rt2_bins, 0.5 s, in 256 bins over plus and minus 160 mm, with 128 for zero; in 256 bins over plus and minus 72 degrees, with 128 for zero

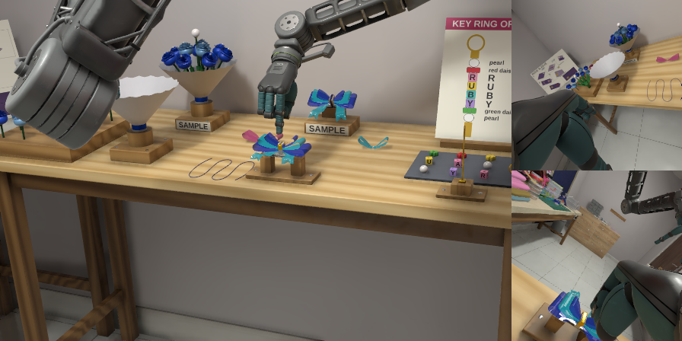R 358 -193 910, -6 19 -98, -32 92 20, 0, tips 23 46 82, 17 53 126, 6 43 78, -10 40 67. L 440 159 1064, 0 0 -100, -91 42 0, 96, tips 15 12 123, 21 -106 124, 4 -106 125, -13 -107 122. Base. Camera -611 885 1348, 65 -67 -34, -73 -68 -6

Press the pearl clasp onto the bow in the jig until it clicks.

0 128 128 116 128 128 128 255 127 126 127 128 125 127 128 128 127 128 128 128 128 128 128 128 128 128 0 128 128 128 128 128 128 128 128 128 128 128 128 128 128 128
